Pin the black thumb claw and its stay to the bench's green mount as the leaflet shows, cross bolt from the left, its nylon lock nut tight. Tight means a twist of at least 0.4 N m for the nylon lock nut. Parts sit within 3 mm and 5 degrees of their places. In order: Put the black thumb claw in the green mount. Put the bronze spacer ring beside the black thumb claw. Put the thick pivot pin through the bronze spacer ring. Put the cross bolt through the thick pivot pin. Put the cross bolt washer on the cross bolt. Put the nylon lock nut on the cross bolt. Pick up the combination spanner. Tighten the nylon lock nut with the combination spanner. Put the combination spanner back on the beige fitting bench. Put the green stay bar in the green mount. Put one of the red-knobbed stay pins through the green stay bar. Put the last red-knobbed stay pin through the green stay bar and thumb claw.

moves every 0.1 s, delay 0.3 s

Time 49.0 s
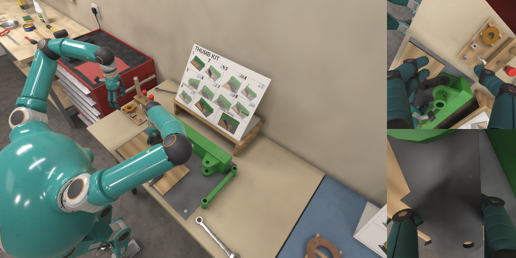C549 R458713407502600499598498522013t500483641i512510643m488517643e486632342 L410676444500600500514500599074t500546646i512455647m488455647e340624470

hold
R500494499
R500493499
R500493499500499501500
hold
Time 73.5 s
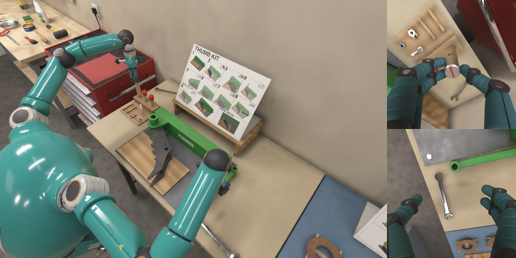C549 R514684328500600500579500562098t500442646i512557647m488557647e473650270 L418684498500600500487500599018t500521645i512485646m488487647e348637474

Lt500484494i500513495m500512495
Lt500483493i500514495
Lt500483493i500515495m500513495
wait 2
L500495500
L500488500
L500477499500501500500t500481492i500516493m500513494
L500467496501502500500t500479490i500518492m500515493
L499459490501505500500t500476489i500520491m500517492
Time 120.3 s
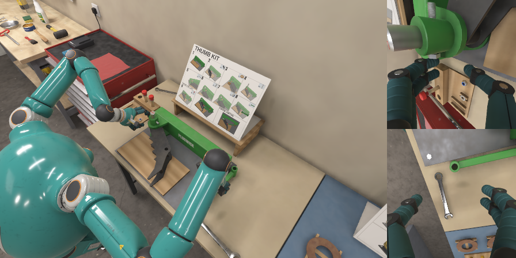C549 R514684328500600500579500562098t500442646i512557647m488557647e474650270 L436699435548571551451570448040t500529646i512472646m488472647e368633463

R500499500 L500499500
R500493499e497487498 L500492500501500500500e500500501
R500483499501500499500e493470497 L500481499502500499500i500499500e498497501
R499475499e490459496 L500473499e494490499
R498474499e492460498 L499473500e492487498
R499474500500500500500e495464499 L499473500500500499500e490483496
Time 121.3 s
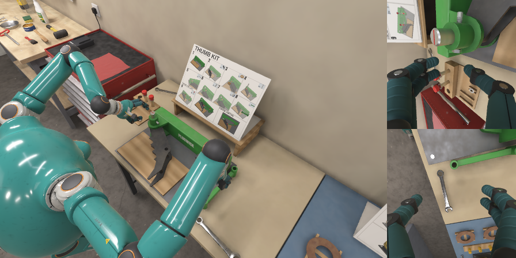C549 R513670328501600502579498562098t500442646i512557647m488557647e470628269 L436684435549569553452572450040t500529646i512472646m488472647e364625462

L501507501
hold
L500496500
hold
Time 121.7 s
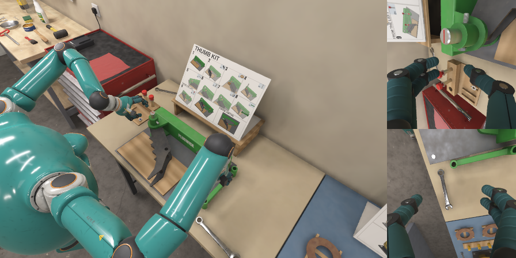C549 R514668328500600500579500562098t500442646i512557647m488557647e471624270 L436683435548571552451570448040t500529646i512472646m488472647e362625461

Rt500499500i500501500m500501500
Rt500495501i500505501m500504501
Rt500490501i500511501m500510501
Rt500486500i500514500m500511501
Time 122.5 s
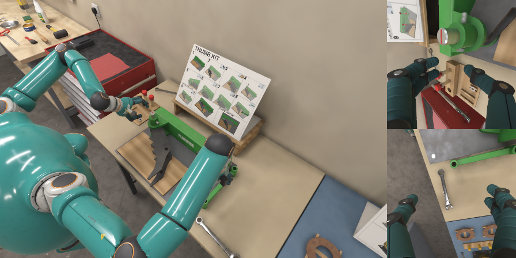C549 R514668328500600500579500562123t500429646i512570647m488569648e470624269 L436683435548571552451570448040t500529646i512472646m488472647e362625461

hold
R493501506t500508500i500493500m500492500 L495496504t500494500i500505500m500505500
R485502513t500512500i500488500m500488500 L488492508499499500500
R475502521500499500500t500511500i500489500m500489500 L480488515496497501500t500494500m500505500
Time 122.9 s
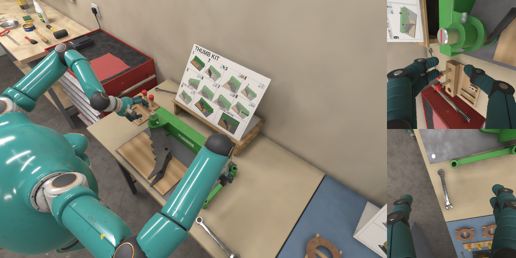C549 R514668328500600500579500562126t500425646i512574647m488574647e470624269 L436683435548571552451571448040t500529646i512472646m488472647e362625461

R467504528501498500500t500509499i500489499m500489499 L474485521491494501500t500496500i500505500m500505500
R464505531501498500500t500507500i500489500m500489500 L471487526483488503500t500497500
R463505532500498500500t500506500i500489500m500489500 L470489529477482505500t500496499
R463505532t500506500i500488500m500488500 L471491529475478506500t500499500i500502500
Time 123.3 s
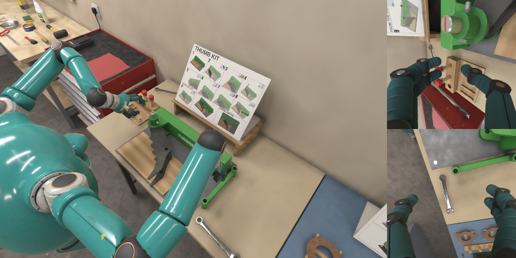C549 R506669335500600500578500563107t500437646i512561647m488561647e471624270 L430679440546573550453568444029t500523646i512476646m488477647e351622465

R463505531500498501500t500507500i500488496m500488496 L471492529475476507500
R463505531t500508500i500488491m500488491 L471492529476476509500
R463505532501498500500t500508500i500487485m500487485 L471492530477474510500
R464504532t500509496i500489488m500489488 L471493529480473511500e485498501
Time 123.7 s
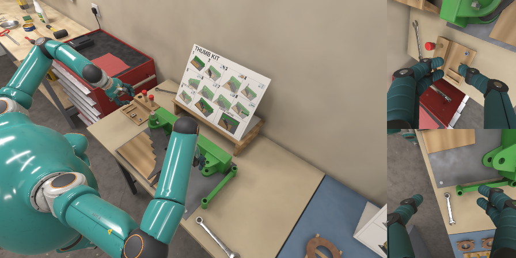C549 R489672349501600500576499565085t500445646i512547647m488547647e477626278 L416675452528590532470541414023t500520645i512480646m488480647e333623470

R465503533500498500500t500509493i500490493m500490493 L471494527483472511500
R467502536t500509489i500490498m500490498 L471495524489470507500
R469501538500498501500t500512487i500494499m500494499 L471497521495468504500
R470500538500498501500t500511491i500494500m500495500 L471499518498466502500
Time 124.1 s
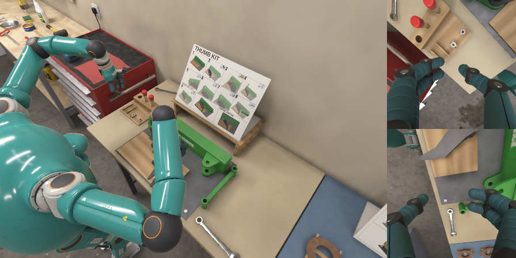C549 R473674363501600501575499567057t500456644i512530632m488530632e484630292 L403672464506600507505507400023t500520646i512480646m488480647e325623471

R470500538500498500500t500508495i500495500m500495500 L471499517500465501500
R470500538500498500500t500506499 L471499517500465500500
R470500539t500505500 L471498517500465500500
R470500539501498500500t500508500 L471498517500465500500e473496494
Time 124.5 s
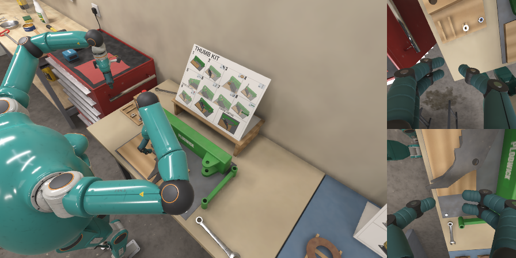C549 R459674379501600500573499569035t500470630i512522631m488522631e488632315 L390671472499600500552500414023t500520646i512480646m488480647e315623471

R470500538t500503499i500499499m500499499 L472499516500464500500e475495493
R470500537500498500500t500502500i500499500m500499500 L475499515500465500500
R470500539500498501500t500500499i500499499m500499499 L477500514500465501500
R470500539501498501500t500503499i500497499m500497499 L481499513501465501500
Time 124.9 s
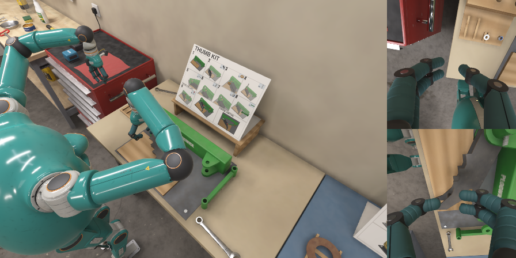C549 R445674396501600500571499571024t500478630i512519631m488519631e485632338 L377670480500600499588500453023t500520646i512480646m488480647e303621468

R471500538501498500500t500502500i500501500m500501500 L484500511501465500500
R472501538i500501501m500501501 L485500509500465500500
R473504538501498500500 L485500509500464500500
R478509538 L485500510500465500500
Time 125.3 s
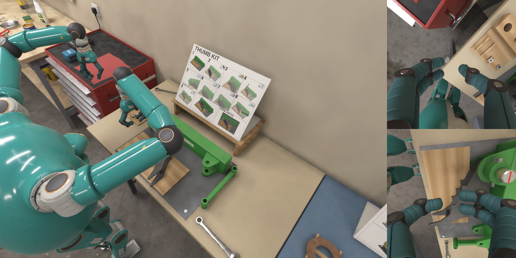C549 R432674413500600500569500573020t500480629i512517630m488517630e476632358 L368670485499600500600501505023t500520646i512480646m488480647e296622466

R482513537 L487500510500467500500
R484516537 L490499507500474500500
R486518537 L493499504500483500500
R487520537 L496500502500491500500
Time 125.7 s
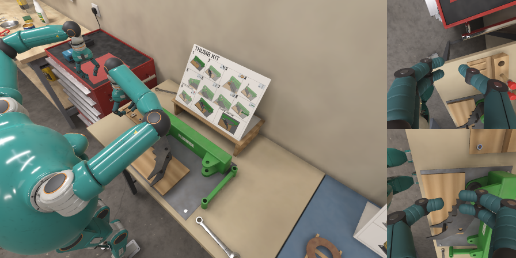C549 R421677430500600500567500574021t500480629i512518631m488518631e464634373 L361670490500600499583501556023t500520646i512480646m488480647e291622465

R487520537
R488520535
R490520532501500499500
R494522528502500499500
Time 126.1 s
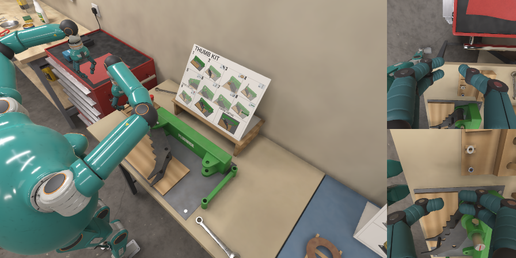C549 R415685446500600500567501574021t500480629i512518631m488518631e450638384 L358670491500600499568501573023t500520646i512480646m488480647e290622464

R497525523503500499500
R500526518503500498500
R502525514503500498500
R502520510502500498500
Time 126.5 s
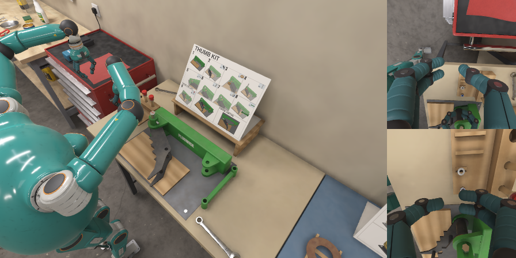C549 R411695460500600501567499574021t500480629i512518631m488518631e438643391 L358670491500600499568501573023t500520646i512480646m488480647e290622464

R502513507
R501507504
R500502501501500500500
hold
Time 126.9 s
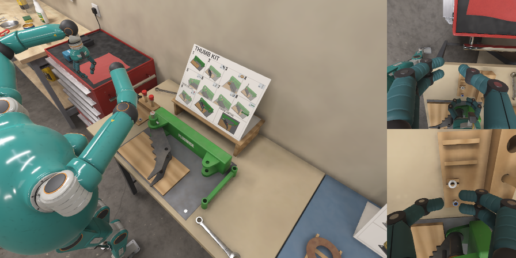C549 R411704465503600503567495574021t500480629i512518631m488518631e433648393 L358670491500600499568501573023t500520646i512480646m488480647e290622464

hold
R500506500e501499500
R501512500 Le501497500
R501519500
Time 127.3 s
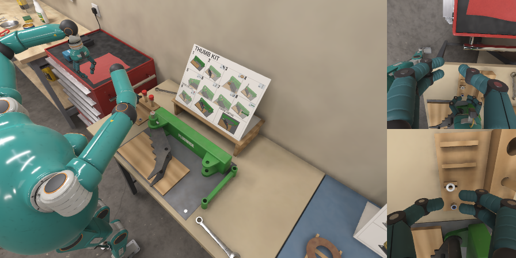C549 R411705466503600504567495574021t500480629i512518631m488518631e433648393 L358670491500600499568501573023t500520646i512480646m488480647e290622464

R501524500
R501525500
R501520500
R501514500
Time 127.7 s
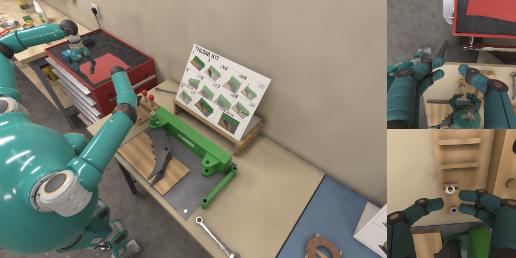C549 R412712466503600504567495574021t500480629i512518631m488518631e432651393 L358670491500600499568501573023t500520646i512480646m488480647e290622464

R500510500
R500506500
R500504500
R500502500
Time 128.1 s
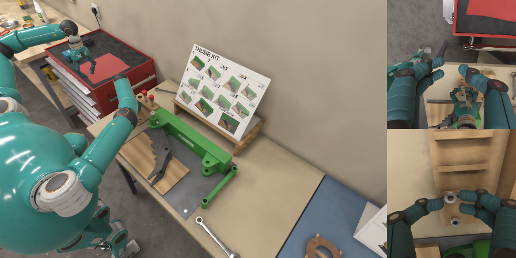C549 R412720466503600504567495574021t500480629i512518631m488518631e432655392 L358670491500600499568501573023t500520646i512480646m488480647e290622464

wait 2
Rt500504501i500495500m500495500
hold
Rt500504501i500495500m500495500
Rt500503501i500495500m500495500
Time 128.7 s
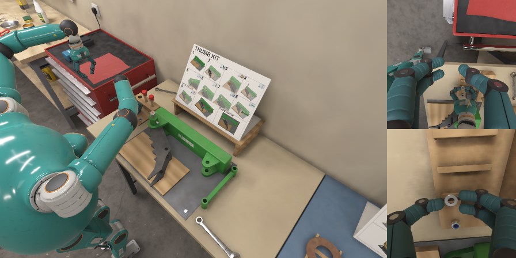C549 R412721466503600504567495574021t500481629i512518631m488518631e432656392 L358670491500600499568501573023t500520646i512480646m488480647e290622464

Ri500495500m500495500
Rt500499500i500499499m500499499
Rt500502498i500498498m500498498
Rt500502498
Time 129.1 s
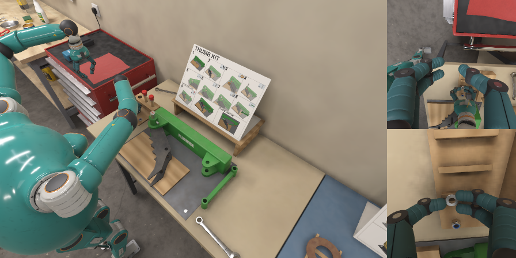C549 R412721466503600504567495574013t500484629i512513631m488513631e432656392 L358670491500600499568501573023t500520646i512480646m488480647e290622464

Rt500504499i500497499m500497499
hold
hold
R501500500
R501498500 L501500500
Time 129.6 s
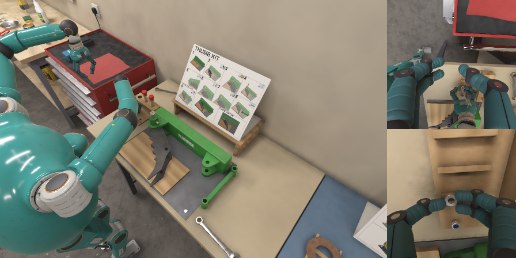C549 R412721466503600504567495574012t500483629i512513631m488513631e432656392 L358670491500600499568501573023t500520646i512480646m488480647e290622464

R501494500 L504500498500501500500
R500490500 L510500494500502500500
R499484500 L524500484500505500500
R500478499t500503498 L538501475500508500500
R501472496499500500500t500502499 L549502468500509500500e539494510
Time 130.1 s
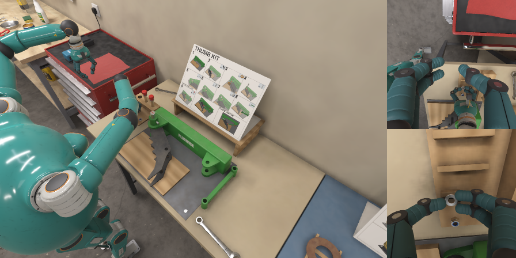C549 R412718466503600504567495574012t500484630i512513631m488513631e433654392 L360670490500600499569501572023t500520646i512480646m488480647e291622465

R501466491 L554502465500510500500e545494509
R501462481499500501500 L554502465500510500500e548496507
R502457471499500502500i500498499m500498499 L554503466499510498500e548497504
R503457464498500503500e535476481 L555510468495509495500e545503503
